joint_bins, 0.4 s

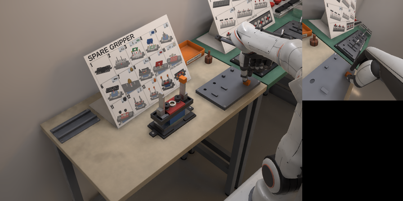R joints 28 -8 118 -54 60 56, 444 -313 63, 1 0 -100, 15 -99 0, 7, tips 22 46 177, 22 87 178, 9 62 105, -14 57 94, -30 55 85. Torso joints 345. Base. Camera -169 690 942, 58 -46 -67, -65 -76 -4

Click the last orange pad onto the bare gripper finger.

127 131 133 123 124 141 18 128 127 128 128 129 128 128 128 128 128 128 128 128 128 128 128 128 128 128
